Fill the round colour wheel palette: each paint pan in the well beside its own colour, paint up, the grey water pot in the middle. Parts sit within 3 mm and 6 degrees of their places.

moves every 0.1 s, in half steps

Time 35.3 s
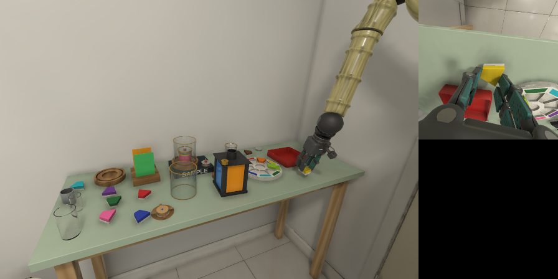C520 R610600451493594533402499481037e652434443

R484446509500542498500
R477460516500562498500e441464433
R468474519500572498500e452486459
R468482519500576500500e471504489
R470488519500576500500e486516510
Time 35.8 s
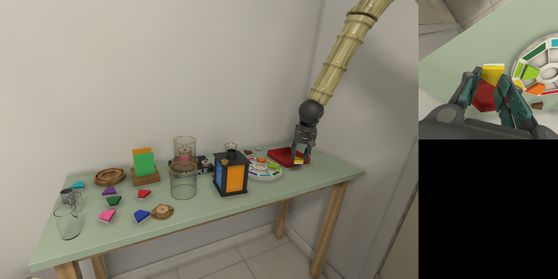C520 R604592455512594532406500535037e641426429

R470492519500576500500e492524521
R471496515500576500500e492530525
R471498515500576500500e492530523
R471498515500576500500e490530523
R473498518502576500500e490530523
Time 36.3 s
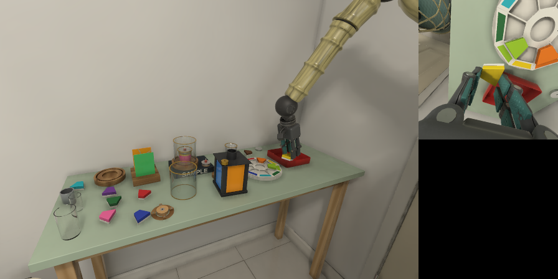C520 R595590460531594513461500592037e639434435

R473500518502576500500
R471502515500576500500
R469502515500576500500
R469504517500574500500
R466506518500574500500e498530522
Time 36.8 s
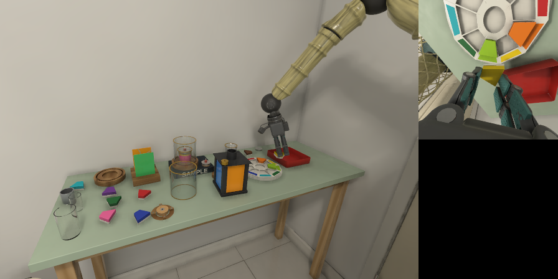C520 R587591465533594489533500595037e636442441

R466506518500574500500e502530523
R468510519500570500500e499528520
R469514517502564502500e497526518
R471520513502554502500
R478524510500542500500
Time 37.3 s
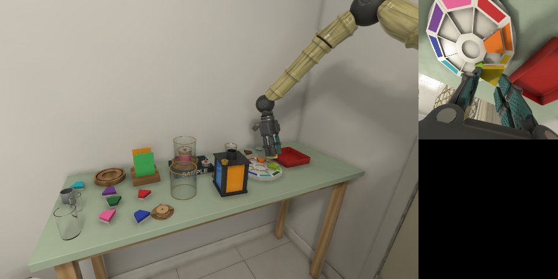C520 R578595469520594472581500559037e635450446

R488526508500524500500
R495528503
R498518500
hold
hold
